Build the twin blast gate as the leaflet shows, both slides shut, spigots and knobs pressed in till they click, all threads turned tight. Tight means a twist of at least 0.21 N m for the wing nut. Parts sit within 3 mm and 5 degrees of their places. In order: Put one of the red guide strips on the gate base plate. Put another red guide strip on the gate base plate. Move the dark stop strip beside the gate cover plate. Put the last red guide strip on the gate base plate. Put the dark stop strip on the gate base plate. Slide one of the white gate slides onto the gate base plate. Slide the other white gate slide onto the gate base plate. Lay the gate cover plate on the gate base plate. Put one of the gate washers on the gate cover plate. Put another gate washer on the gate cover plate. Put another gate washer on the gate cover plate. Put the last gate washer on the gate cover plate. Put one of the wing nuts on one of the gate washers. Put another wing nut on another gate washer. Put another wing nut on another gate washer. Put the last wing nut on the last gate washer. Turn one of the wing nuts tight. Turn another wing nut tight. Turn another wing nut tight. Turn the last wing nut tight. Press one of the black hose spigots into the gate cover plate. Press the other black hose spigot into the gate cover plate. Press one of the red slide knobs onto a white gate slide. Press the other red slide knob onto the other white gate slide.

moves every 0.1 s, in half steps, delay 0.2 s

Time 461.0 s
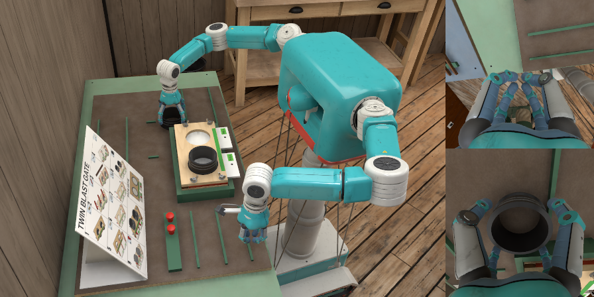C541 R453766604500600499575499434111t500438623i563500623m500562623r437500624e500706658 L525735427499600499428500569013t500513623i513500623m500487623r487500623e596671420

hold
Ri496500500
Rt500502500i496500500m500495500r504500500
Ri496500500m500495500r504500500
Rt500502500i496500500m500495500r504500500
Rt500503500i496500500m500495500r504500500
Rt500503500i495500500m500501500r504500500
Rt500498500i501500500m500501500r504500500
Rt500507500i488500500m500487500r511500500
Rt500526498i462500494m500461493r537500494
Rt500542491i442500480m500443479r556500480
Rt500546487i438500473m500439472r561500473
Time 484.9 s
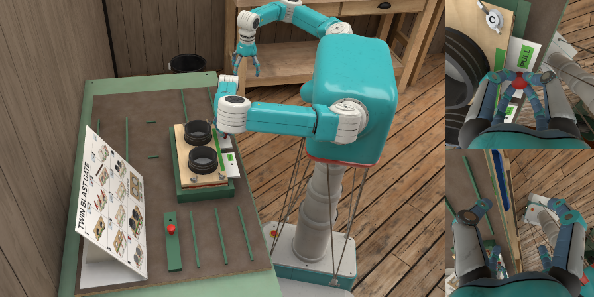C541 R529733642500600500575500434111t500438623i562500623m500562623r438500623e577691695 L508758566497600499536501593019t500515622i516500622m500483622r484500622e512684497

Lt500502500i502500500m500498500r498500500
Lt500503499i503500499m500497499r497500499
Lt500505499i505500499m500496499r495500499
Lt500505500i505500500m500496500r495500500
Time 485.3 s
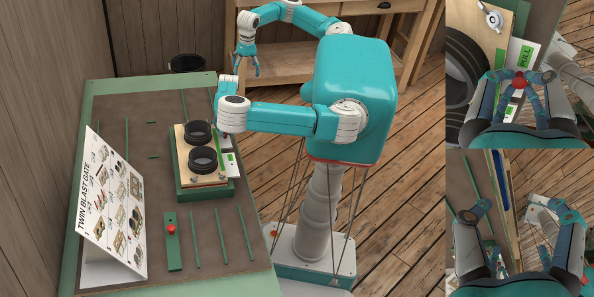C541 R529733642500600500575500434111t500438623i562500623m500562623r438500623e577691695 L508758567497600499536501593025t500518623i519500623m500480623r481500623e512684497

hold
Lt500502501
Lr499500501
hold
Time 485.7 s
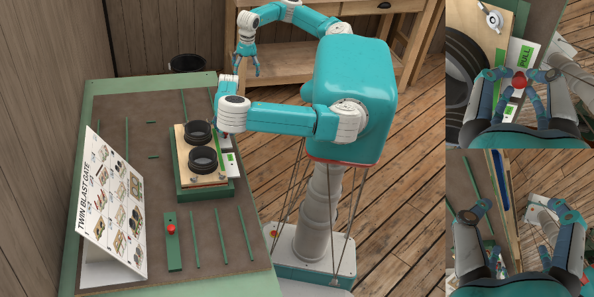C541 R529733642500600500575500434111t500438623i562500623m500562623r438500623e577691695 L508758567497600499536501593033t500523623i524500623m500476623r476500622e512684497

hold
L502476498t500501500i501500500m500499500r499500500
L500456492500498500500
L490444472500490500500
